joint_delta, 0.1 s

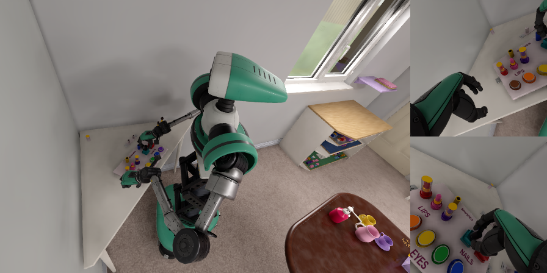R joints -21 37 -22 128 -9 -70 58, 324 -216 69, 0 -1 -100, 96 -27 0, 24, tips 15 27 125, 24 65 126, 6 67 126, -10 40 66, -21 39 59. L joints 43 52 -78 124 21 -59 55, 375 73 123, 0 0 -100, -90 43 0, 38, tips 15 -21 125, 24 -73 126, 6 -73 126, -10 -40 66, -21 -39 60. Torso joints 356. Base. Camera 292 571 1019, -28 -66 -70, -96 16 23

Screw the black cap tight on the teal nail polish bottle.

R512681495491707702329499t500501499i500501499m500498500r500500500l500500500 L500499500499500501500501t500500500i500500500m500500500r500500500l500500500 B500500500
